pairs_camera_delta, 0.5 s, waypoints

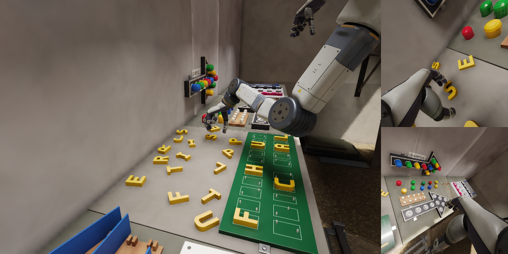R 486 -408 932, 3 94 34, -25 -33 91, 96, tips 15 -12 123, 21 106 124, 4 106 125, -13 107 122, -28 104 102. L 122 8 1006, -3 97 26, 80 18 -58, 66, tips 15 -6 124, 24 -87 125, 6 -87 125, -10 -40 66, -22 -40 59. Base. Camera 413, -3 -94 -34

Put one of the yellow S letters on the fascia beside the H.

R: position x=+0 y=+0 z=+0 | L: position x=-24 y=+6 z=+18 rotation rx=-0.4 ry=-6.7 rz=-1.7 grip=-1 thumb thumb_x=+0 thumb_y=+0 thumb_z=+0 index index_x=+0 index_y=+0 index_z=+0 middle middle_x=+0 middle_y=+0 middle_z=+0 ring ring_x=+0 ring_y=+0 ring_z=-1 little little_x=+0 little_y=+0 little_z=+0 | base forward=+0 left=+0 turn_left=+0.0
